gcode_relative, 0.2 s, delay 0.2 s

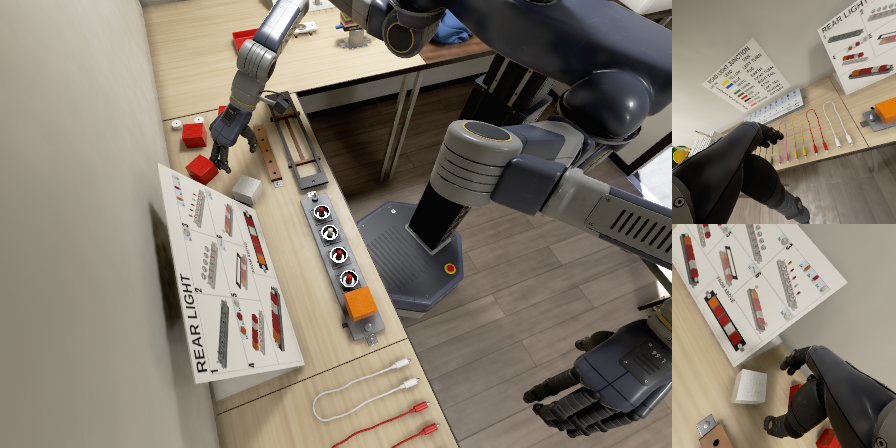R 521 -305 125, 0 -2 -100, 99 16 0, 69, tips 15 4 124, 24 89 125, 7 89 125, -10 40 66, -21 39 60. L 401 437 299, 0 0 -100, -100 0 0, 96, tips 15 12 123, 21 -106 124, 4 -106 125, -13 -107 122, -28 -104 102. Base. Camera 693 272 792, -33 -36 -87, -79 61 4

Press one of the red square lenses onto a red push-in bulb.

T1 G91 G1 X29.5 Y-36.0 Z-7.6 A0.6 B0.2 C5.2 S69.2
T2 G91 G1 X0.3 Y-0.2 Z0.0
